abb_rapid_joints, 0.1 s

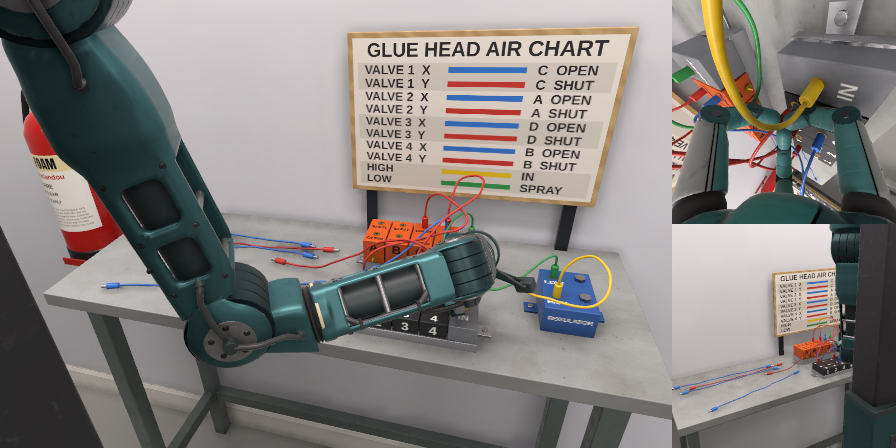R joints 56 7 93 56 -61 155, 444 -235 67, 52 36 -77, -80 53 -29, 8, tips 0 -14 136, 7 4 134, -12 7 137. Torso joints 766. Base. Camera -189 -326 534, 80 35 -48, 37 -93 -5
MoveAbsJ [56.5,6.6,92.8,56.2,-61.1,154.5], vmax, fine, tool0;
g_MoveTo 8.0;
Set_thumb [0.0,-14.0,136.4];
Set_index [7.4,4.3,133.6];
Set_middle [-12.4,7.2,136.6];
Set_torso [766.2];
Set_base [0.0,0.0,0.0];

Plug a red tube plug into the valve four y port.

MoveAbsJ [56.0,6.3,92.7,56.2,-60.5,154.4], vmax, fine, tool0;
g_MoveTo 0.0;
Set_thumb [0.0,-11.0,134.2];
Set_index [7.3,4.2,133.9];
Set_middle [-8.2,5.1,133.4];
